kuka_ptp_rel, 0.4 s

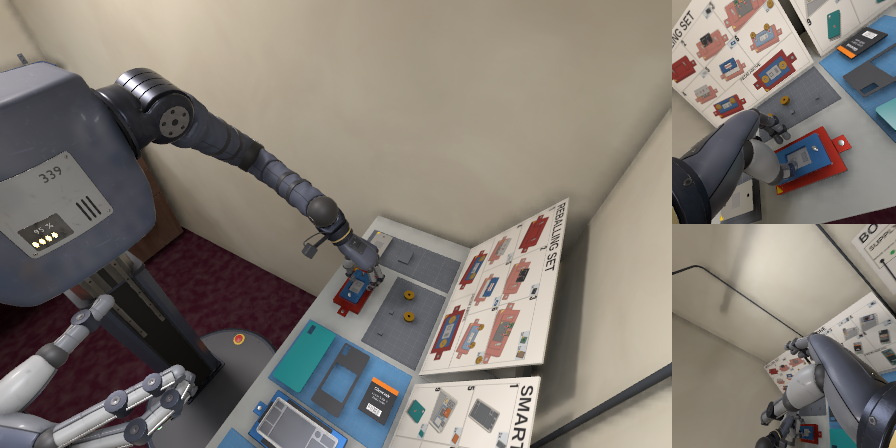R joints 20 41 -18 141 -126 43 -78, 431 -47 470, 3 100 0, 100 -3 -9, 96, tips 15 -12 123, 21 106 124, 4 106 125, -13 107 122, -28 104 102. L joints -19 41 1 113 23 -55 27, 418 376 47, 1 -1 -100, -99 -13 -1, 35, tips 15 -23 124, 23 -73 126, 6 -74 125, -10 -40 65, -21 -39 59. Torso joints 807. Camera 669 -42 739, -43 57 -70, 82 56 -5

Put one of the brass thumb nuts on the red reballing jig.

R: PTP_REL {A1 -0.03, A2 0.00, A3 0.02, A4 0.05, A5 -0.02, A6 0.02, A7 0.02}
L: PTP_REL {A1 11.02, A2 -6.43, A3 -1.14, A4 -6.55, A5 -8.64, A6 -8.84, A7 7.70}
L: GRIP(25.7)
L: SET_thumb({thumb_x 1.4, thumb_y -9.7, thumb_z -1.9})
L: SET_index({index_x -0.3, index_y 6.5, index_z -0.5})
L: SET_middle({middle_x 0.0, middle_y 4.9, middle_z -0.5})
L: SET_ring({ring_x 0.0, ring_y -0.7, ring_z -2.6})
L: SET_little({little_x -0.6, little_y 0.4, little_z -2.3})
